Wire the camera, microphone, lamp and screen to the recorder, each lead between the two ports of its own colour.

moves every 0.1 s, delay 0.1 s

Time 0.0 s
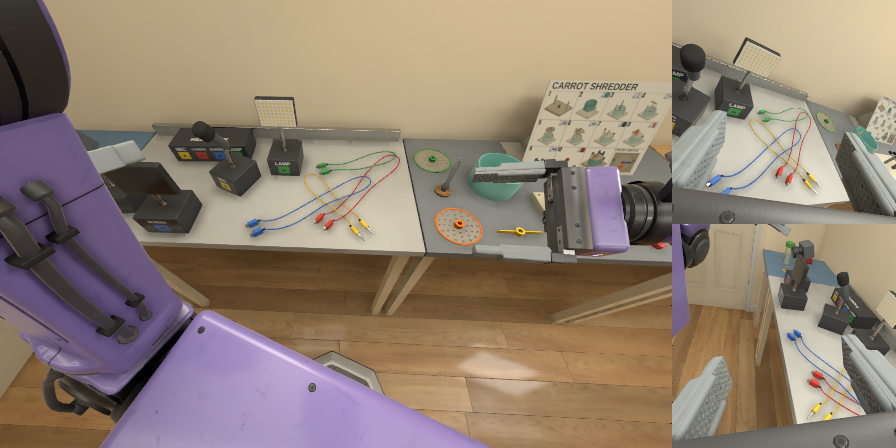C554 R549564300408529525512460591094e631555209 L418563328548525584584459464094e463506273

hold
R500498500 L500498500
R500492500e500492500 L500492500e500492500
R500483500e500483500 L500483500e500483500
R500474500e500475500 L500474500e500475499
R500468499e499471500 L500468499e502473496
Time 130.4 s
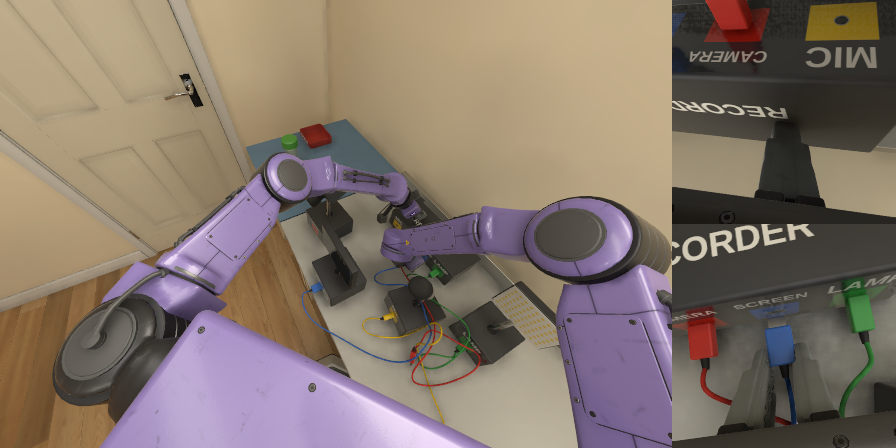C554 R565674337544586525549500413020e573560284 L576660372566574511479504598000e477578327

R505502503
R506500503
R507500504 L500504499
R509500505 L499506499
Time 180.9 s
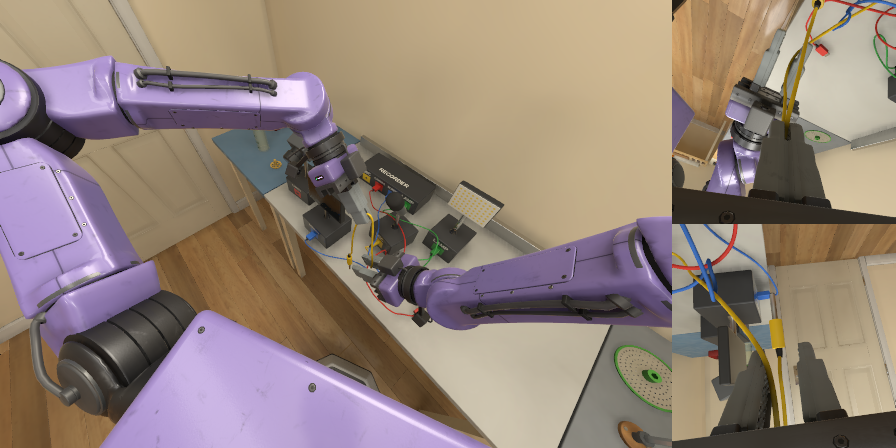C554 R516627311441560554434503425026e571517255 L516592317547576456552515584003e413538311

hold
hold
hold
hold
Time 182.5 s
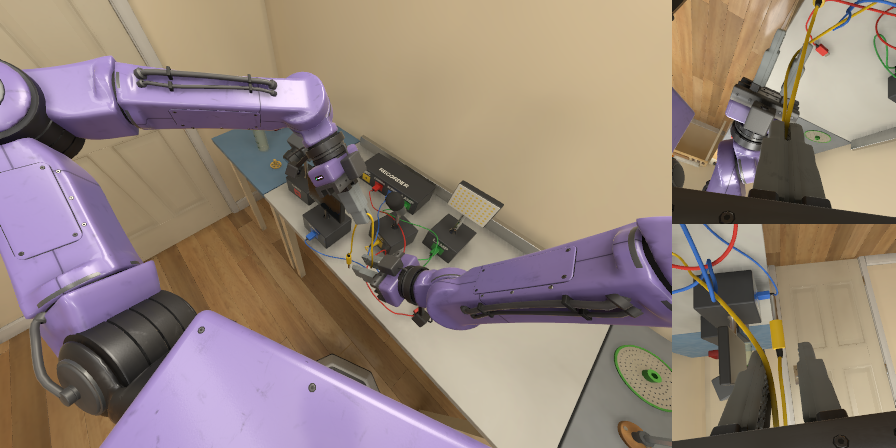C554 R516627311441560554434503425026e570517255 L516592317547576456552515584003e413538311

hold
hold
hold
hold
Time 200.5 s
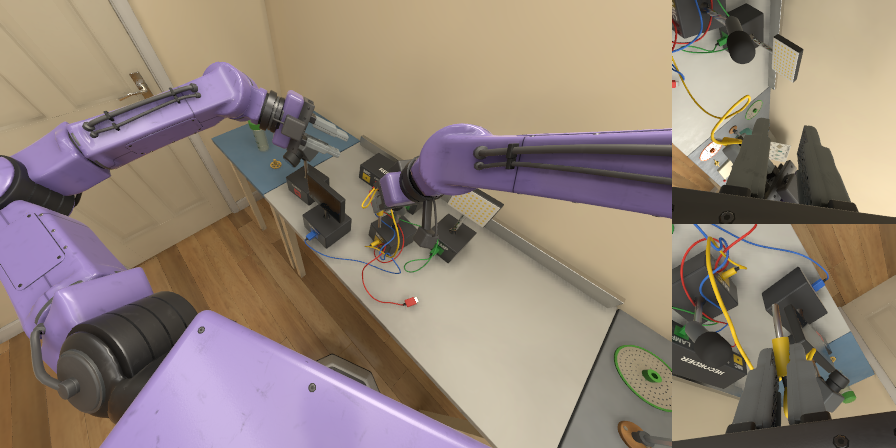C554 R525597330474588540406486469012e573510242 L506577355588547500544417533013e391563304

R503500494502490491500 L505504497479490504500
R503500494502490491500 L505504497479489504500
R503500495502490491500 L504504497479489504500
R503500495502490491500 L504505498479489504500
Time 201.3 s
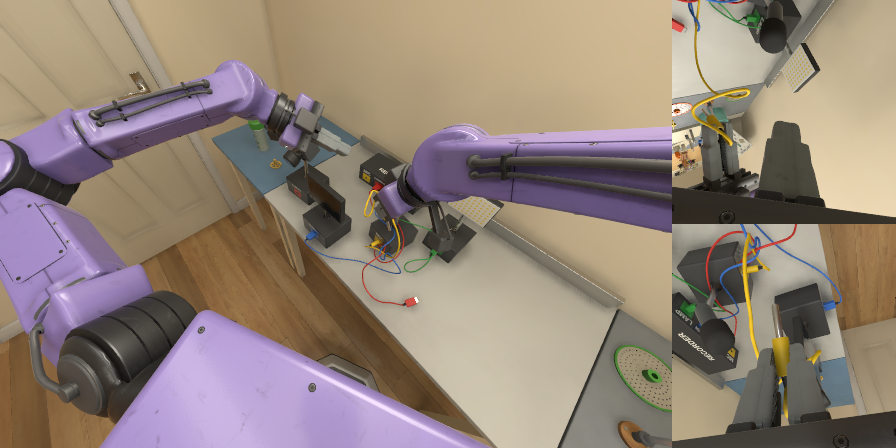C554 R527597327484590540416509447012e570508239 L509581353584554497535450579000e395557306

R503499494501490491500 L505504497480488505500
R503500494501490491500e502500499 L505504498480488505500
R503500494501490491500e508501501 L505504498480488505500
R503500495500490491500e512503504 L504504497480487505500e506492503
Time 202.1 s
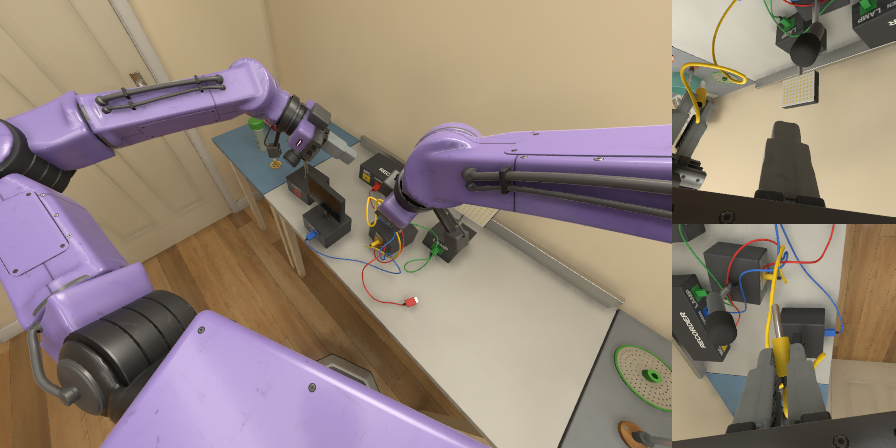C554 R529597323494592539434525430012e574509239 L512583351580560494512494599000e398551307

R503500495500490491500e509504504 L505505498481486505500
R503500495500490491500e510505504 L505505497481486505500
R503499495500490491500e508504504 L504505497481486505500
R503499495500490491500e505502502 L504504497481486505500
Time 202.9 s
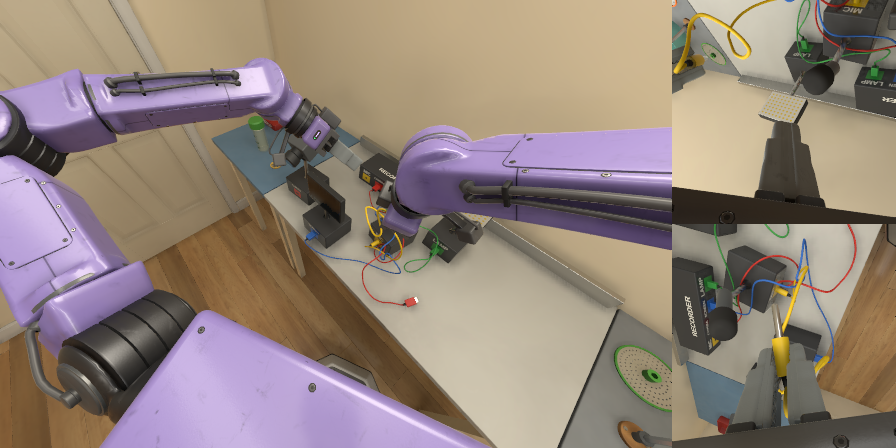C554 R532596320505592538460537416012e579511241 L515587350575566491476539589000e405541308

R503499495498490491500e504503503 L504504497482485506500
R503500495498490491500e509505507 L504504497482485506500
R503500495498490491500e509505507 L505504498482485506500
R503499495498490491500 L505504498483485506500
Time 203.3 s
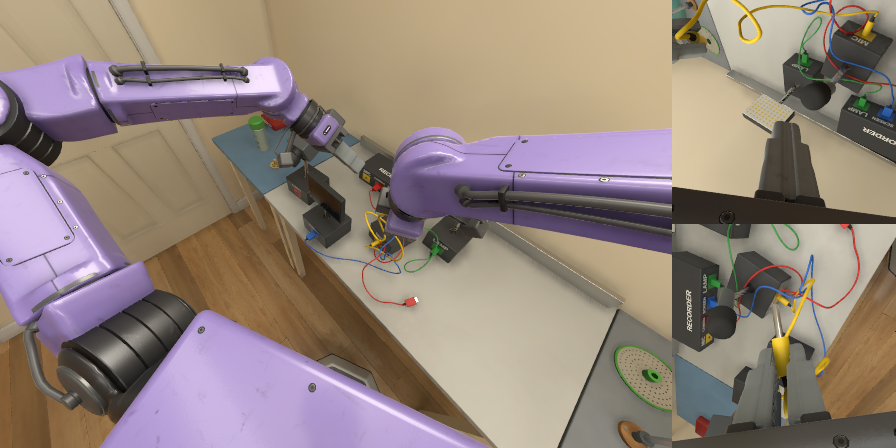C554 R532596318510592538473539412012e580511242 L516588349572569489460553575000e408538308

R503499495498490491500 L505505498483484506500
R503499494498490491500 L504504497483484506500
R503499494498490491500 L503504497483484506500
R503499494497490491500 L504504498484484506500
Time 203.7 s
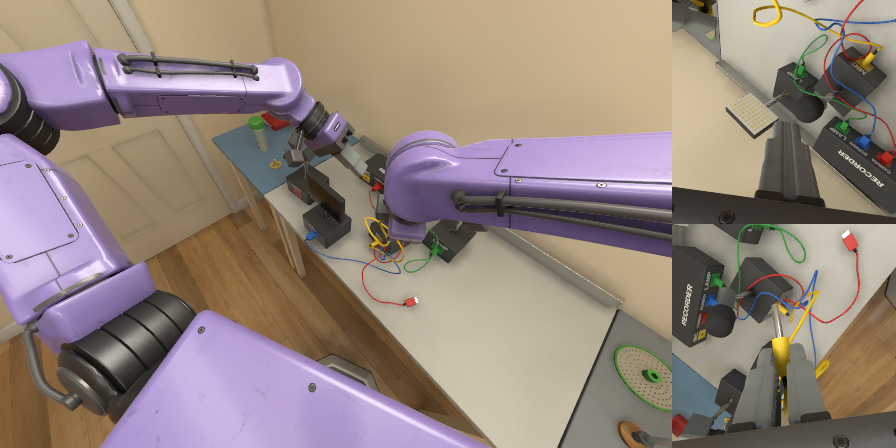C554 R533596316515592537488539409012e581512243 L517590348569571488444563554000e412533307

R503499495497489491500 L504504498484484506500
R503500495497490492500 L505504498484484507500
R503500495497490492500 L504504497484484507500
R503499494496490492500 L504505497484483507500
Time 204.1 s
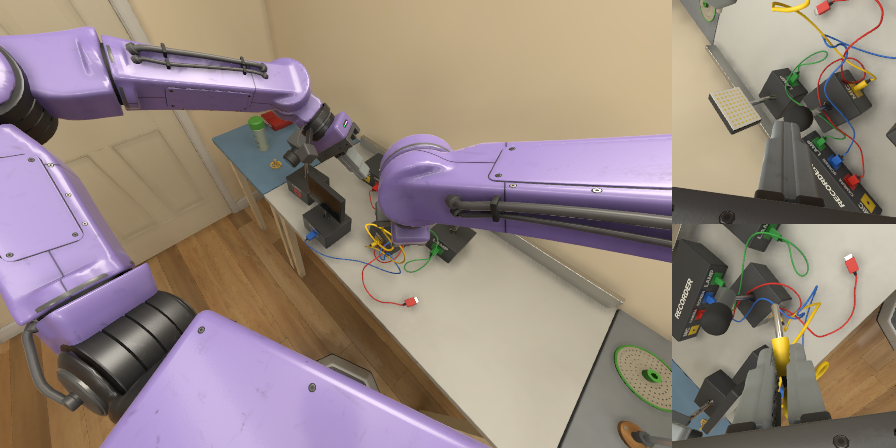C554 R534596315520591536503536407012e580512243 L519591348566574487432567529000e417529306

R503499494496490491500 L504504497484483507500
R503499494496490491500 L504504498484483507500
R503499495496490491500 L504504498484483507500
R503499495496490492500 L504504498485483507500
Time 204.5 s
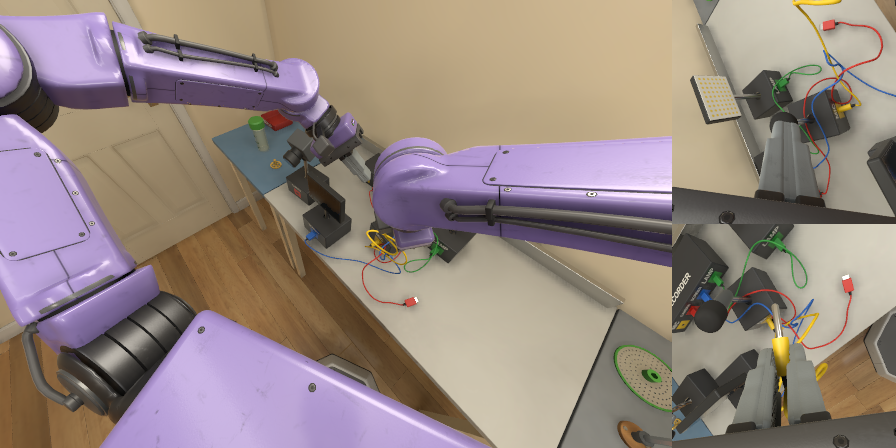C554 R535596313525590535518531407012e580512243 L520593347563576485423564502000e423525305

R503499494496490492500 L504505497485483507500
R503499494496490492500 L504504497486483507500
R503499494496490491500e500502503 L504504497485482507500
R503499495495491491500 L504504498486482507500
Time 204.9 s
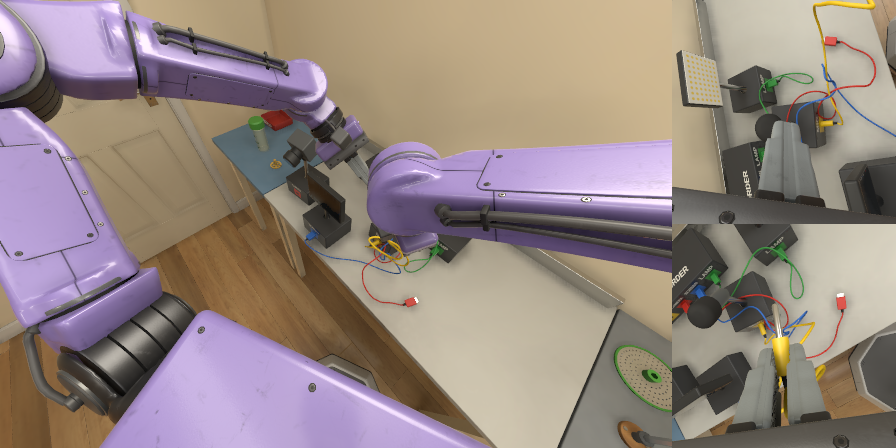C554 R537595311530589534533524409012e579512243 L522595346559579484421554472000e430520304

R503499495495491492500 L504504498486482507500
R503499495495491492500 L504504498486482508500
R503499495495490492500 L504504498486482508500
R503499494495490492500 L504504497486482508500
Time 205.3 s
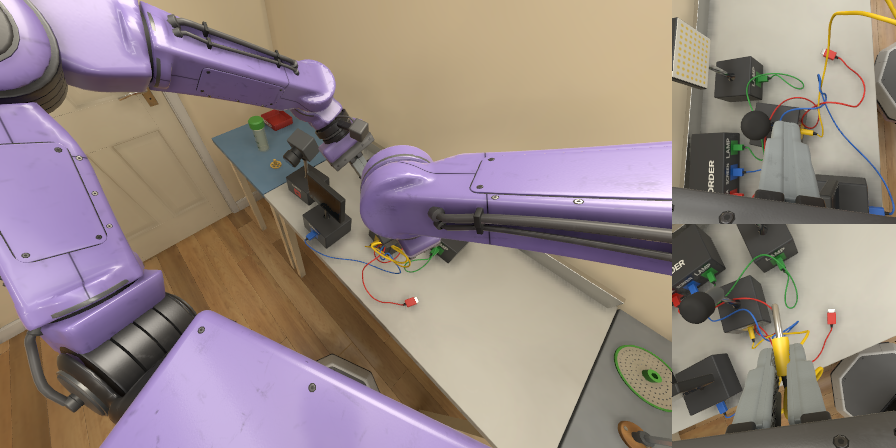C554 R538595309535588533544516411012e579512244 L523596345557581483424542450000e435518303

R503499494495490492500 L504504497487482508500
R503499494495491492500 L504504498487482508500
R502499495494491492500 L504504498488482507500
L503503499491487505500
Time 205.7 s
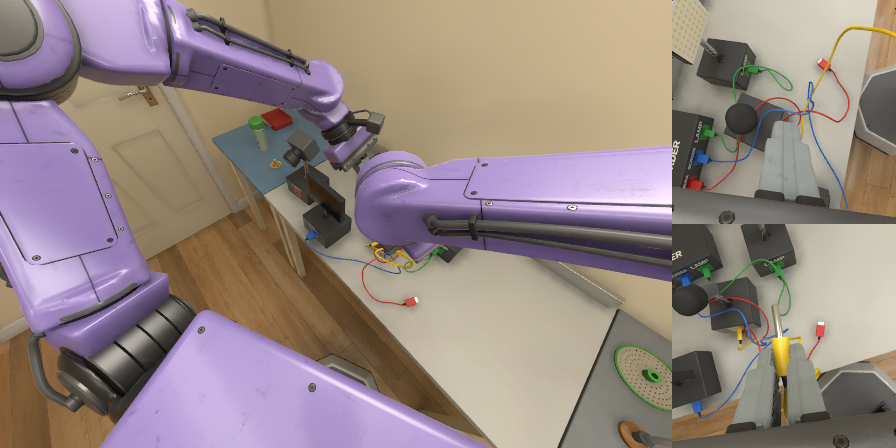C554 R539595307540586532556505417012e578512245 L524597345552583481436524427000e443516301

R501500499498497497500 L501502499
hold
R500500500
hold
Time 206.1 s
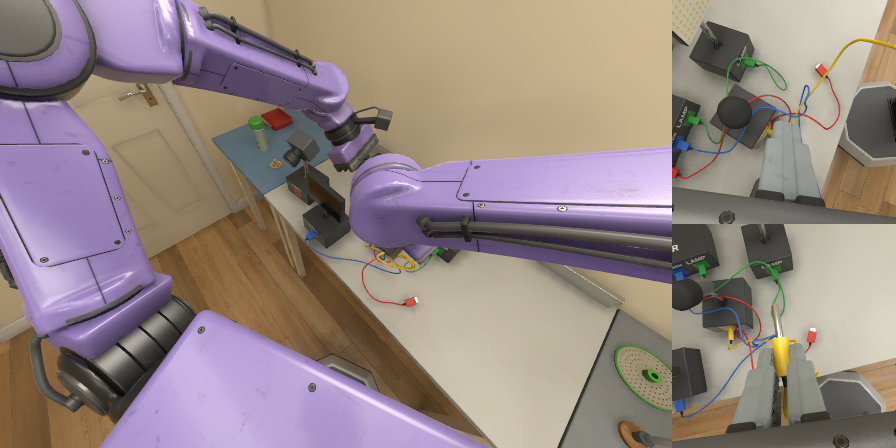C554 R539595307542585531559500420012e578512245 L525598344551584481442517420000e444516300

B500500501
B499500508
B498500521
B496500537
L497499500 B495500552
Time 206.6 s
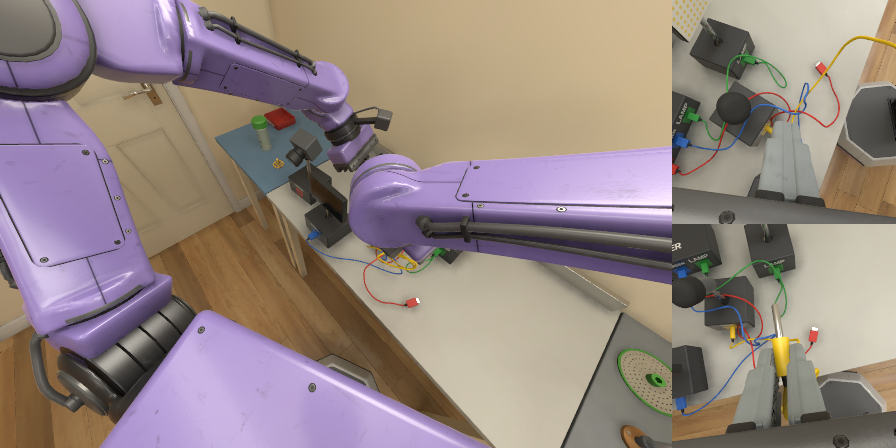C554 R539595307542585531559500419012e577512245 L525598344551584480442517420000e444516300

R497499500500499500500 B494500564
B493500572
L498500499 B493499576
B492499577
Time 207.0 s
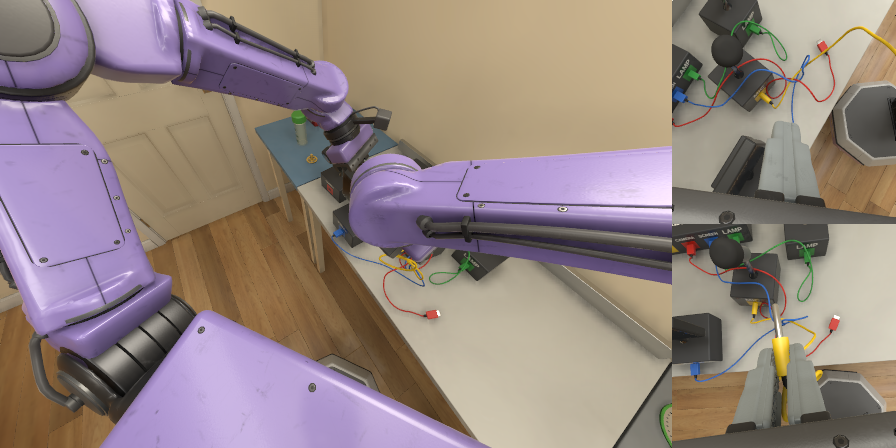C554 R539594307542585531560500420012e578512245 L524598344551584480442517420000e444515300

R500500499 L500500499 B493499575
B493500568
B494500559
R501500500 B495500547
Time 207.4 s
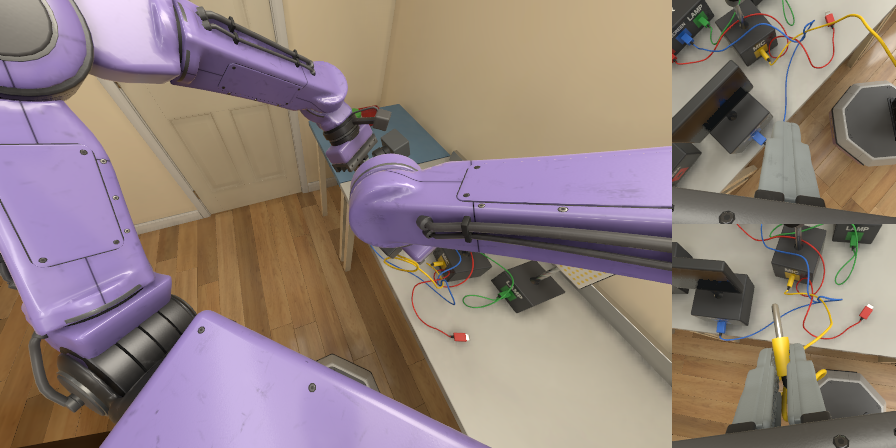C554 R539594307542585531560500420012e578512245 L524598344551584481442517420000e444516300

B497500533
L502500499 B499500516
R503500500 L503500500 B503500501
B513500490
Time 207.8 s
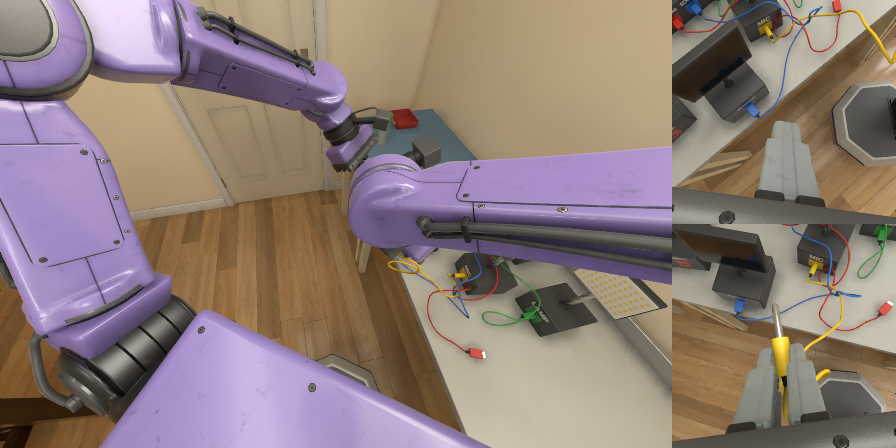C554 R539594307542585531560500420012e579512245 L524598344551583481442517420000e445516301

B526499481
B538499472
R503502505499501500500 L504503505 B548498465
R503502504 B557498460
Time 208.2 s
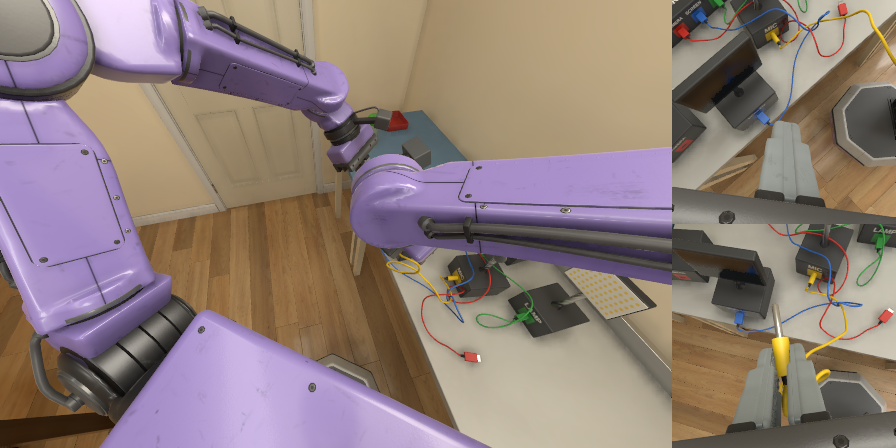C554 R539594307542585532560501420012e579513247 L525597345552584481442518420000e445516302

B564497454
B569497452
B570497450
B570497452
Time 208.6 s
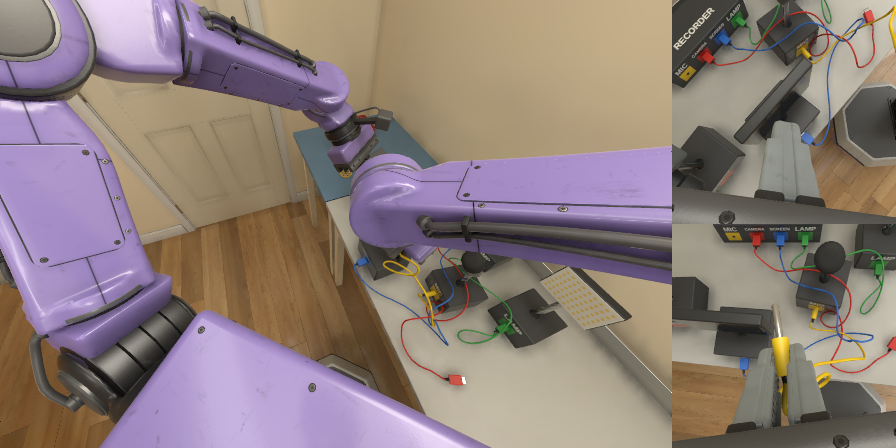C554 R539594306542585531559500419012e578512245 L525598344551584481442517420000e445516301

R501500500 B566497452
B561497456
B553498462
B544498470
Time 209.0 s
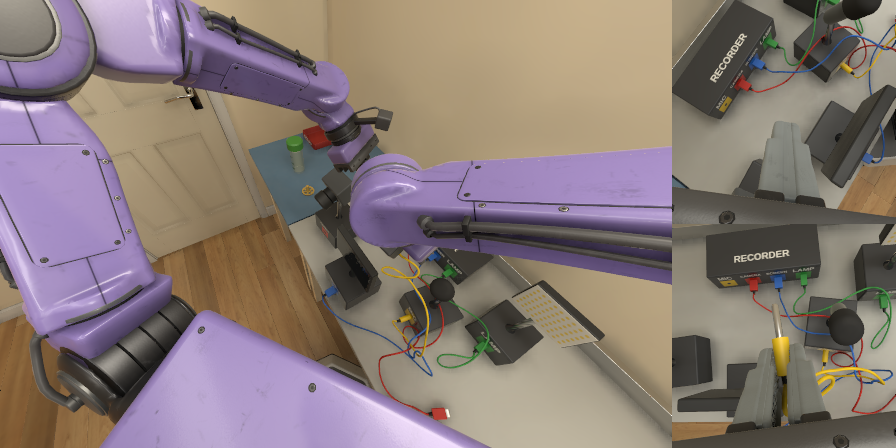C554 R539595306542586530559500419012e578512244 L525598344551584480442517420000e444515299

B533499478
B521499486
R497499497 L497498497
hold
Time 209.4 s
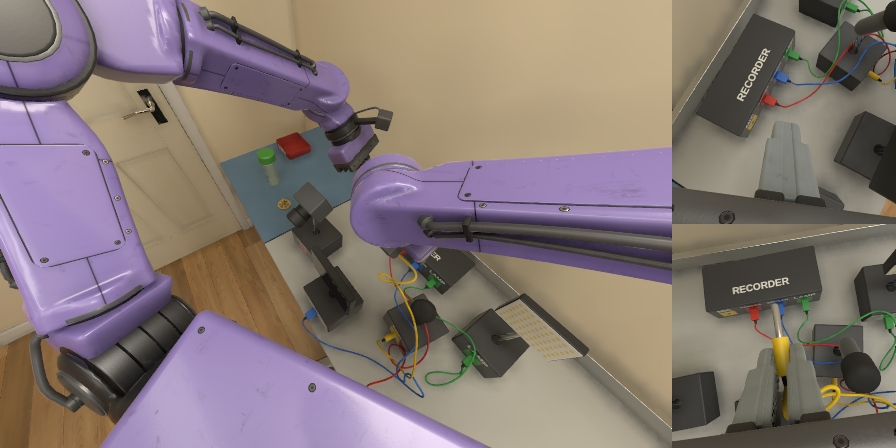C554 R539595306542586530559500420012e577512244 L525598344551584480442517420000e443515299

hold
hold
R501500501
hold
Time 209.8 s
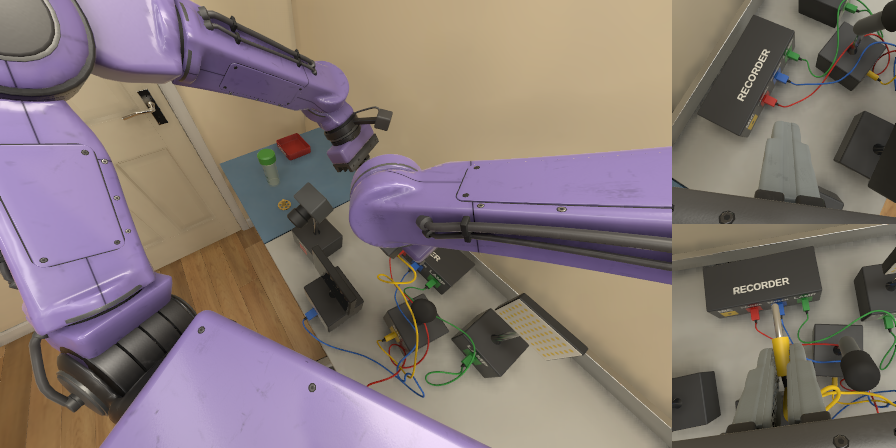C554 R539594307542585531559500420012e578512246 L525597345551584481442517420000e445516301

hold
hold
hold
R499509506 L504509503
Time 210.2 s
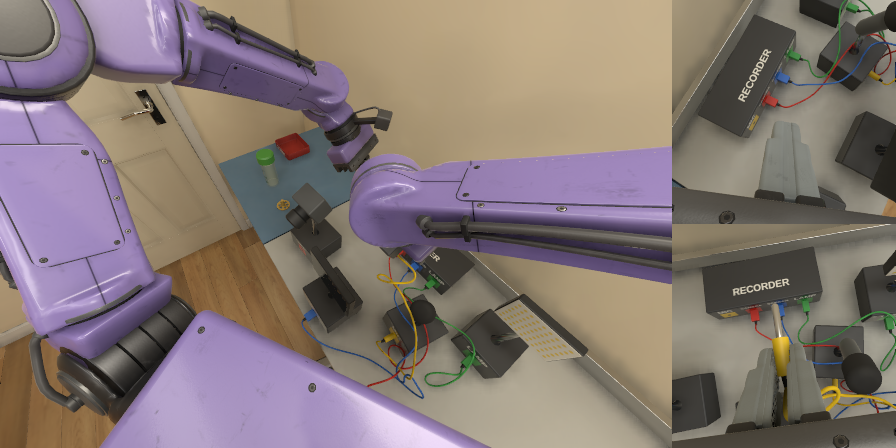C554 R539595306542585531559500420012e578512245 L525598344551584480442517420000e444515300

R498520515 L511520510499501499500
R498534526 L518535517498502498500
R496543534 L522544523497502497500
R496549538e485526541 L524550525497502497500
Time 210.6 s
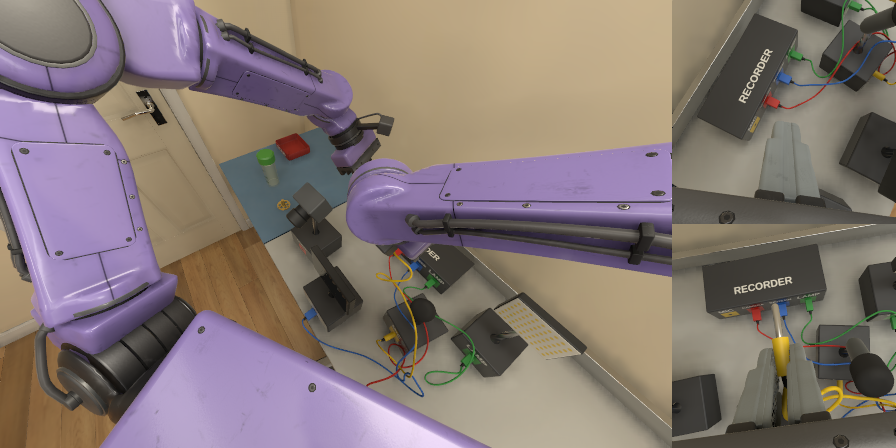C554 R538600311542585531559500419012e575514251 L528603347552583479441517421000e447519306

R495552539e484531543 L526552525497502497500
R495552539e485535542 L527553525497502497500
R496553539 L528554525497503497500
R496553540 L527554525497503497500
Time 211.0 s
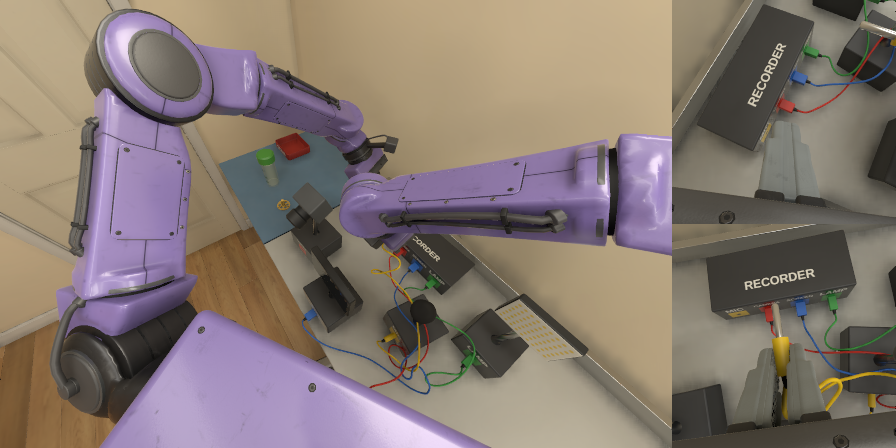C554 R537617323543585530559499419012e570524264 L536620355553581474439515422000e456533318

R496554540 L527554525497502497500
R496553541e486548532 L526554525497502497500
R496552540e496558532 L526553524497502496500
R497550538e504564529 L524548522
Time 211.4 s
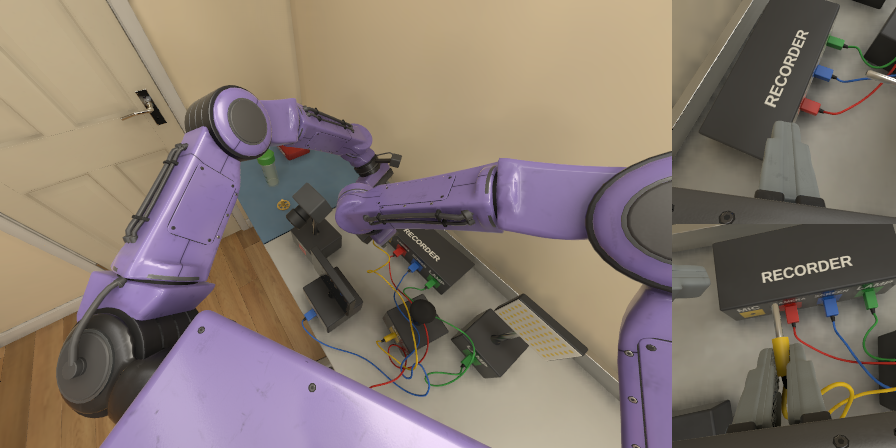C554 R536635337542585530559499419012e563538276 L545638363555578469437514424000e466553327

R498547535e506566524 L521543519499501498500
R500542527e506557516 L514535513
R502535518e503544510 L508528507500500499500
R502522509e502524504 L502519502
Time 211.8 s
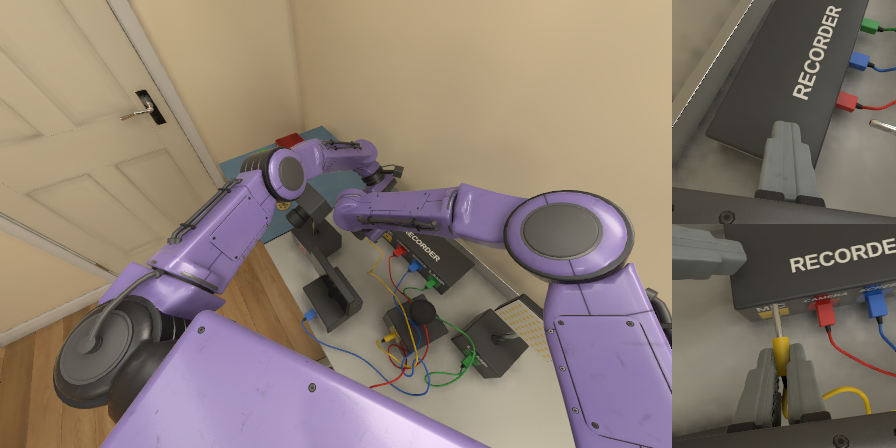C554 R534651349542586530559499419012e564560284 L552654370556575466436513425000e476577327

L501512500
L500506500
hold
hold
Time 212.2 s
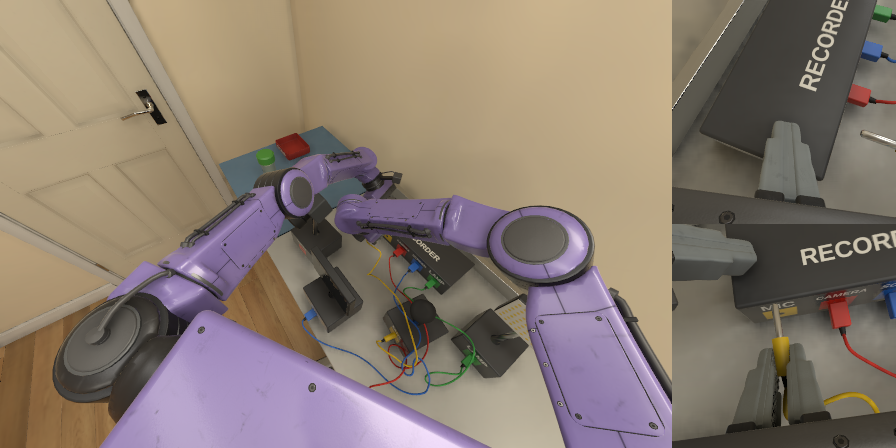C554 R535657351542585531559500419012e565566286 L553659371557575466436514425000e478585326

hold
R501514501
R501528502e499524502
R501540502e500535502
R501541502e501537500
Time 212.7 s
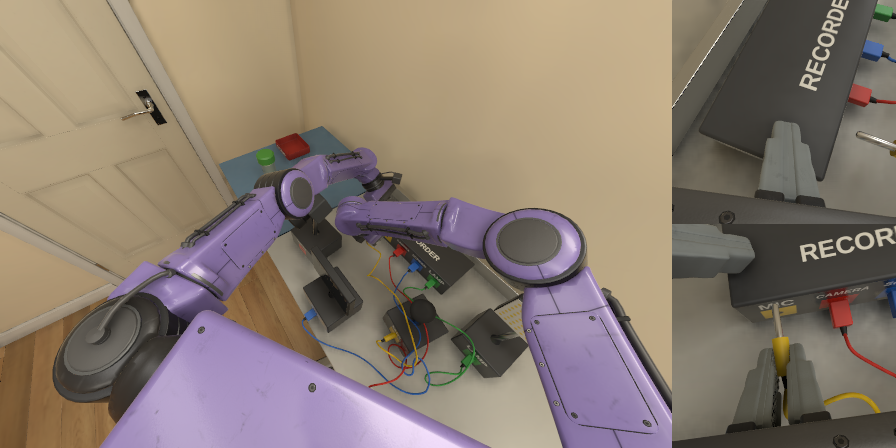C554 R535662352542585530559500419012e564572287 L553659371557575466436514424000e478585326

R501534501e500530499
R501525501e499524499
R502513502e502516499
R504506503e506510498
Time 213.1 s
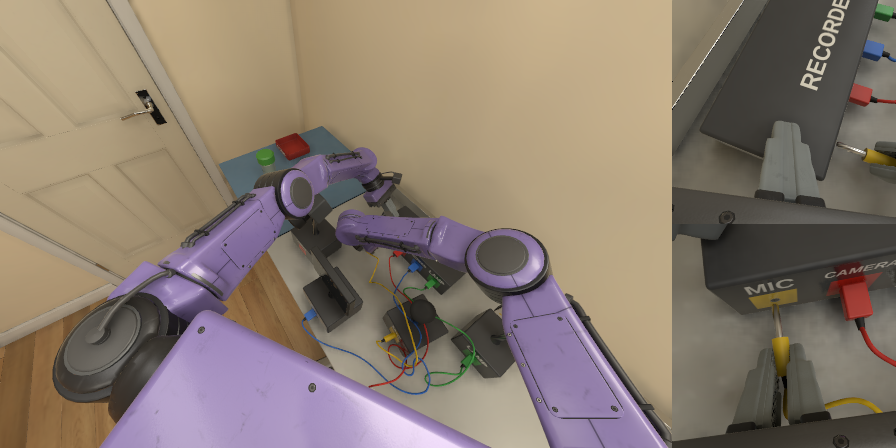C554 R536673352542585531559500419012e564582286 L553659371557575466436514424000e478585326

R505501503
R505500502
R504500503
R503500503
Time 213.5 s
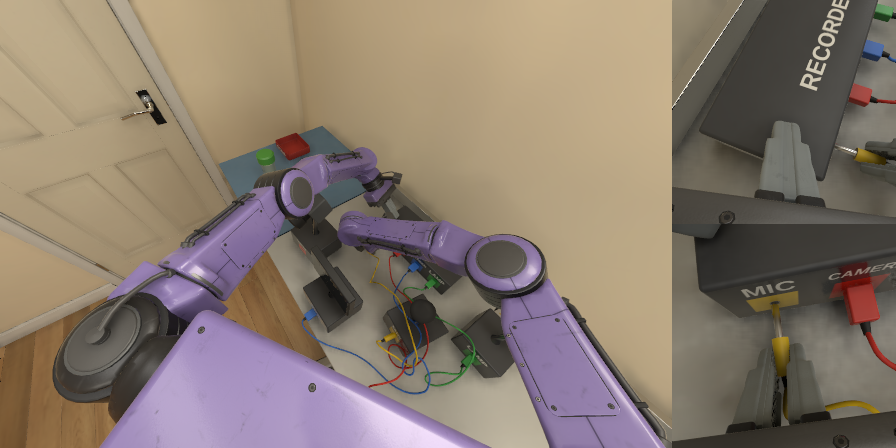C554 R537674353542585531559500419012e565583286 L553659371557575466436514424000e478585326

R502500502
hold
R501500501
hold
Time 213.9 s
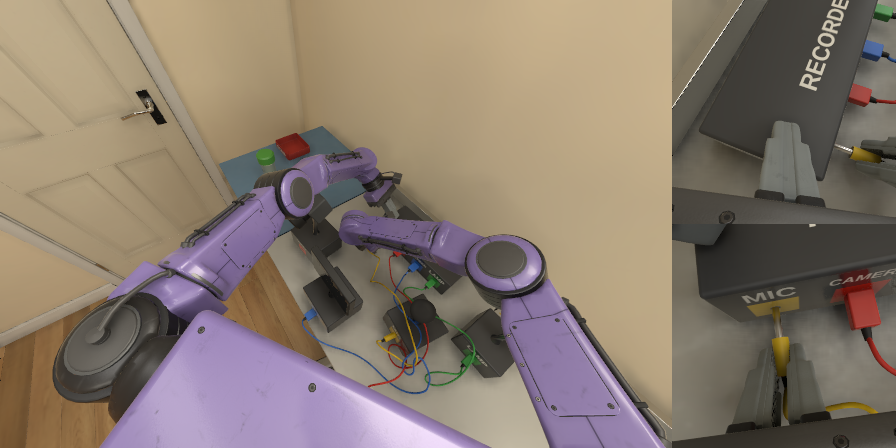C554 R538674354542585531559500419012e565583286 L553659371557575466436514424000e478585326

hold
R503500502
R506500504
R509500507
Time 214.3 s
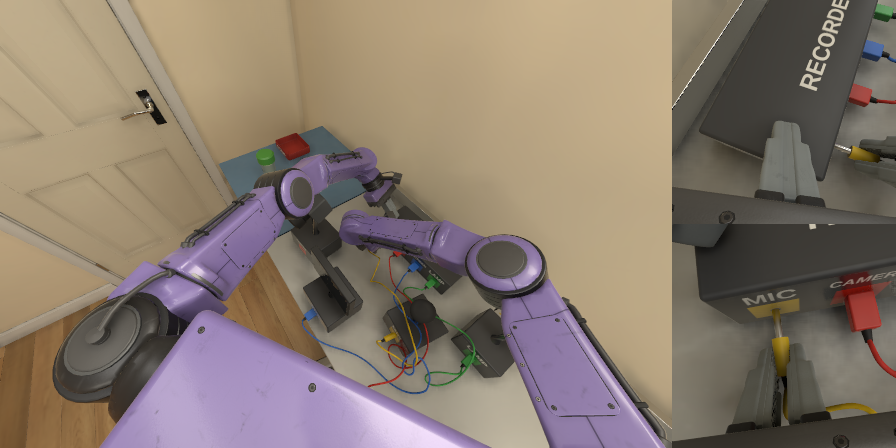C554 R539674354542585531559500419012e565583286 L553659371557575466436514424000e478585326

R511500508500500501500
R512499509 L500502500
R514499510 L500505500
R513500510 L500507500
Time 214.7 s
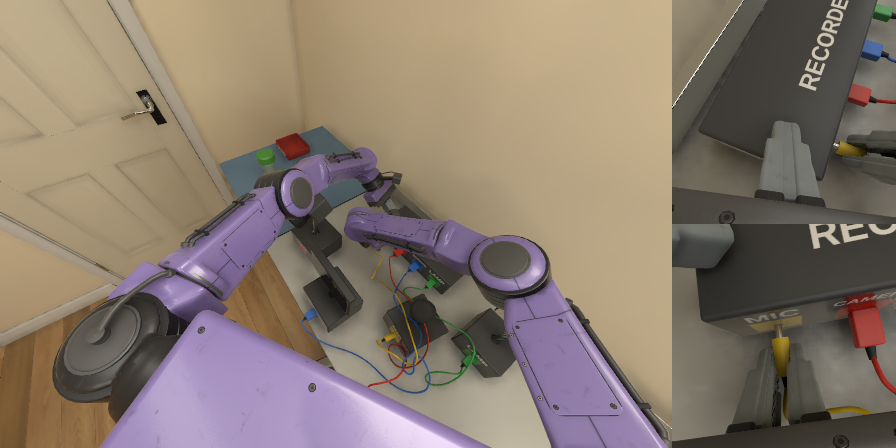C554 R541674356541586530559500419012e567583287 L553659371557575466436514424000e478585326

R516500512 L499509500
R517500513
R517500513
R514500511
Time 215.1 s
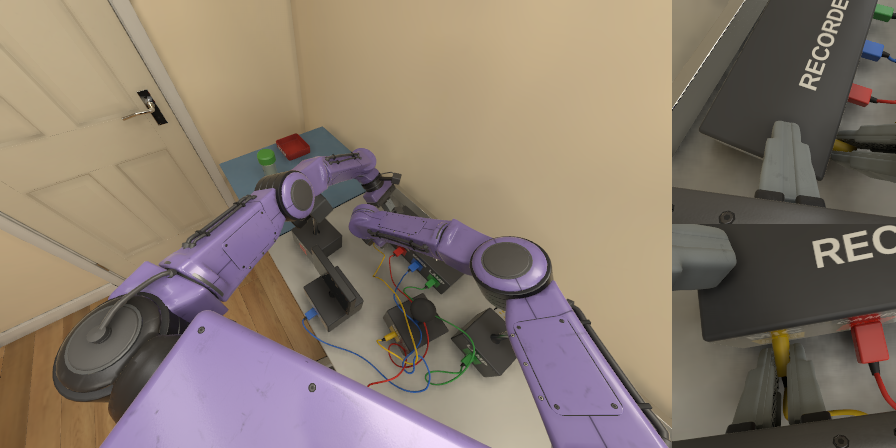C554 R544674359540587530559500420012e568584287 L553660372558575467436515424000e479586327

hold
hold
R508500506 L499506499
R502500502502500497514 L499503499
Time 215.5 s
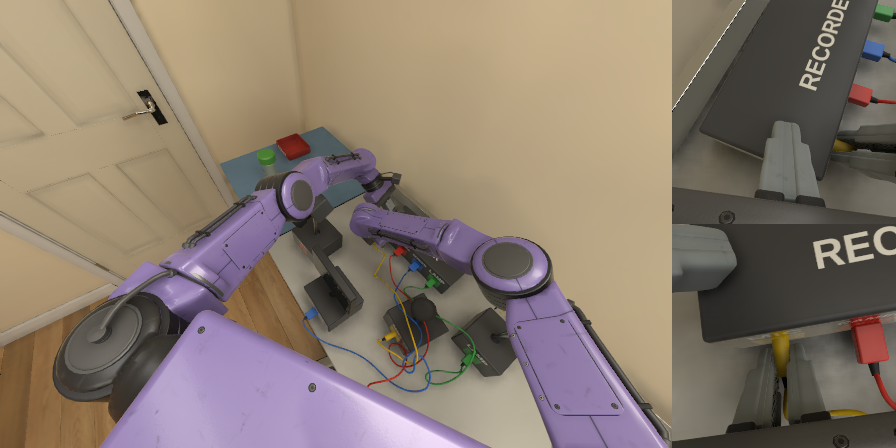C554 R544674359539587529559500420012e569584287 L554659372558574467437516424000e479586327

R500500501 L499499499
L500497499
L500496500
hold
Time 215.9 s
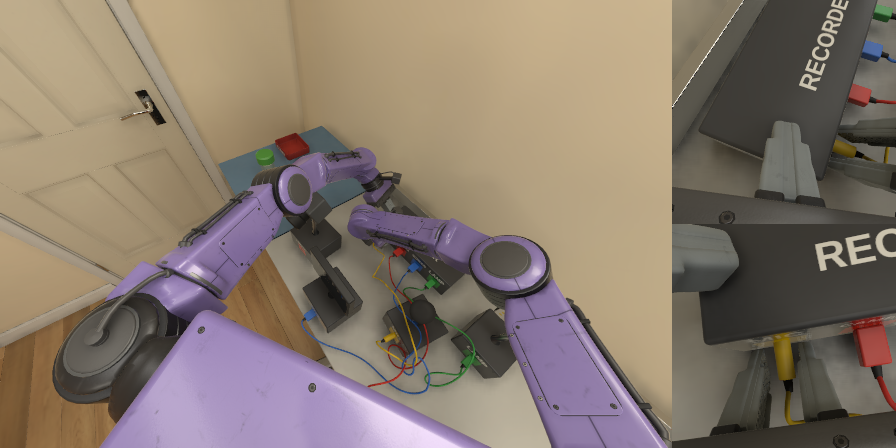C554 R543674358541586530559500420026e567583286 L552659370557575466436514424000e477583326

hold
R500500499
hold
hold
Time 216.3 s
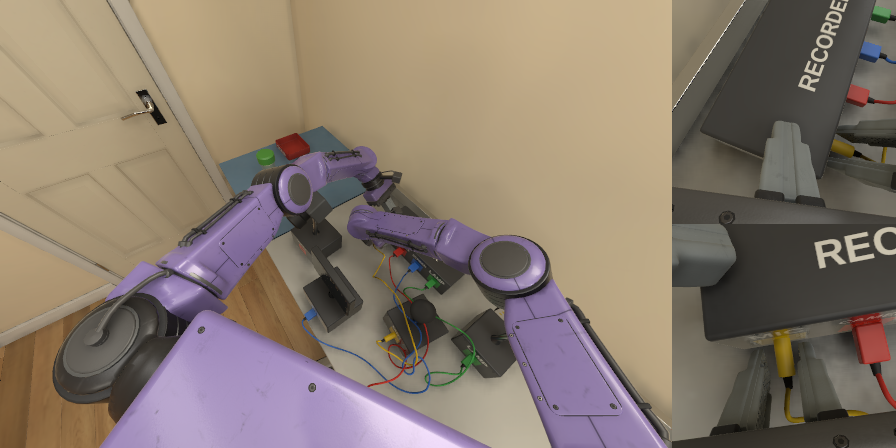C554 R543674358542586531559500420026e567583286 L553658371557575466436514424000e477583327

hold
hold
hold
R497490498e504495500 L500491499
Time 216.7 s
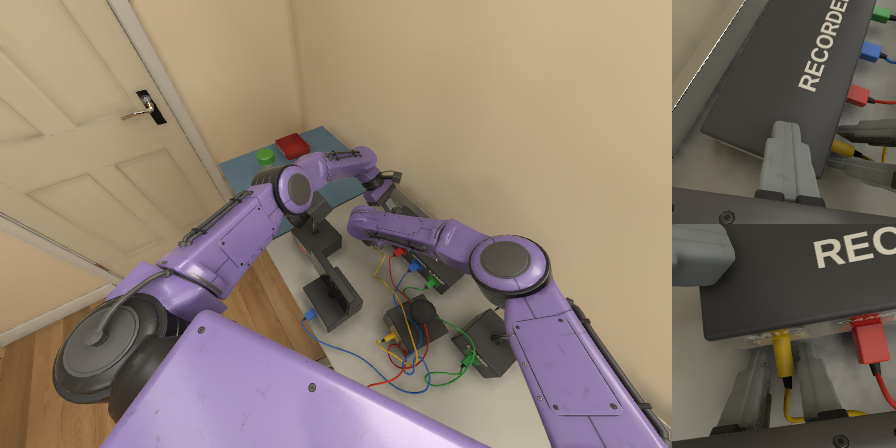C554 R543674358542586531559500420026e567583286 L553658371557575466436514424000e477583327

R494479495e506487501 L499481499
R490464492e508475501 L496469495
R487455488 L491463489
R490449482 L487457484
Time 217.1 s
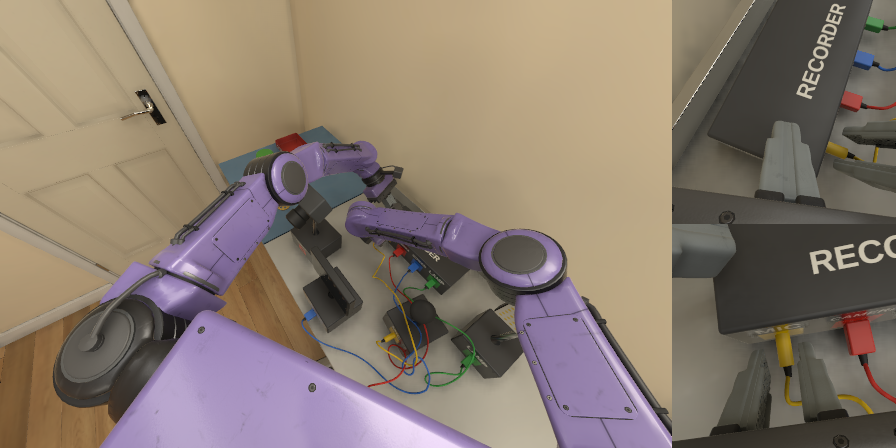C554 R541667356541586531559500420026e568579286 L552652370557575466436514424000e475577327

R494446477e516457495 L484454482
R500445473e521456491 L484451483
R502445471e521456488 L484450485
R503445470e520456485 L483450487
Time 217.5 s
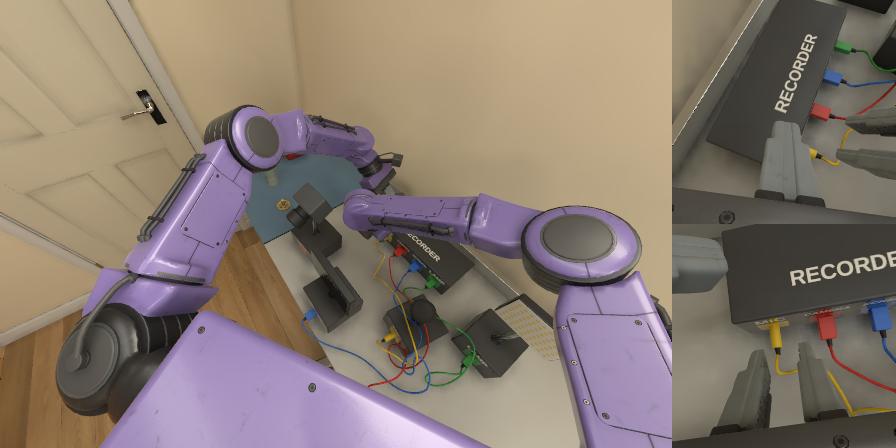C554 R539648349541585531560500420026e574565285 L547636364557575467436515424000e468557328

R503446469e518457483 L481451487
R502447470e516459481 L478454487
R503449471e514462480 L477457486
R503453474e512467480 L478463487
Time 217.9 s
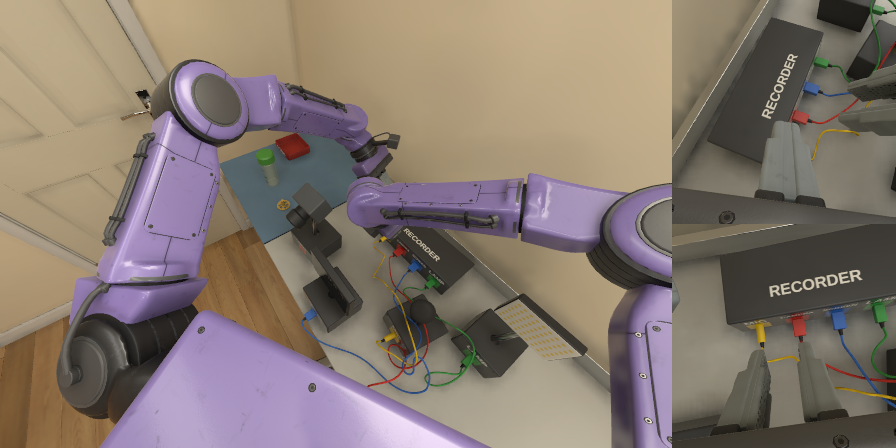C554 R540630339541586531560501420026e580550279 L540620360557575467436515424000e459543324

R502460478 L480469488
R501474485 L487480492
hold
hold
